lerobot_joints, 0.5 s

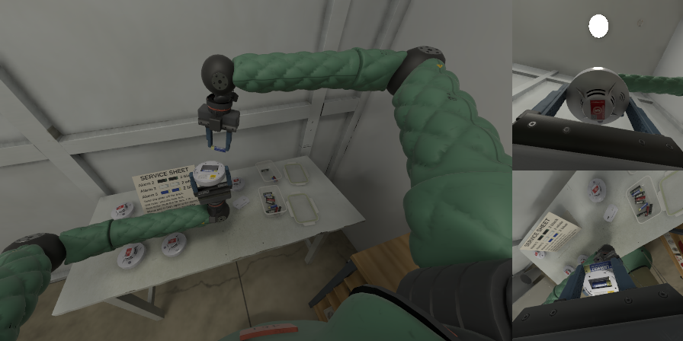R joints 104 40 -93 122 99 -81 -74, 632 -48 437, 7 14 -99, -41 -90 -16, 48. L joints 58 30 -96 110 -124 -100 -84, 568 -1 378, 0 -1 100, 0 -100 -1, 99. Torso joints 752. Base. Head -17 42. Camera 144 -26 757, 70 -22 -68, -29 -96 0
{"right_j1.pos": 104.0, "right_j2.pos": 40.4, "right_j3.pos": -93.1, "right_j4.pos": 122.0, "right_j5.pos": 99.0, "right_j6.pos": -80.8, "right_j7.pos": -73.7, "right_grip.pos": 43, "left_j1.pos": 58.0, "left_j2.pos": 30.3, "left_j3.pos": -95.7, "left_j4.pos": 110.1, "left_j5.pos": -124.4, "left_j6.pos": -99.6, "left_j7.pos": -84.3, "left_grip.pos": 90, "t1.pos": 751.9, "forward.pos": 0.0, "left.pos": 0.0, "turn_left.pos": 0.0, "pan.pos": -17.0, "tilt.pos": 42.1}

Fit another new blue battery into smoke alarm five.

{"right_j1.pos": 104.7, "right_j2.pos": 36.6, "right_j3.pos": -91.9, "right_j4.pos": 124.8, "right_j5.pos": 100.3, "right_j6.pos": -79.6, "right_j7.pos": -72.0, "right_grip.pos": 34, "left_j1.pos": 58.0, "left_j2.pos": 30.3, "left_j3.pos": -95.8, "left_j4.pos": 110.0, "left_j5.pos": -124.5, "left_j6.pos": -99.7, "left_j7.pos": -84.3, "left_grip.pos": 81, "t1.pos": 753.1, "forward.pos": 0.0, "left.pos": 0.1, "turn_left.pos": 0.0, "pan.pos": -16.9, "tilt.pos": 42.0}
